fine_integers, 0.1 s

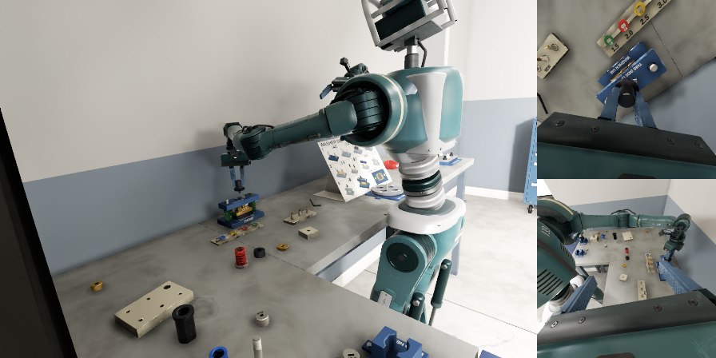R 359 -106 466, -5 90 -44, 99 11 11, 110. L 600 230 162, 0 0 -100, 80 61 0, 25. Base. Camera -344 925 461, 72 -65 -24, -69 -72 -8
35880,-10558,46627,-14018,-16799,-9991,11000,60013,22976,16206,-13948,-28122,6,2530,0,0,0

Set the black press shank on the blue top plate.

35839,-10552,46648,-14014,-16803,-9995,11000,60955,22928,14807,-11952,-29026,8,5,-6,-11,-1
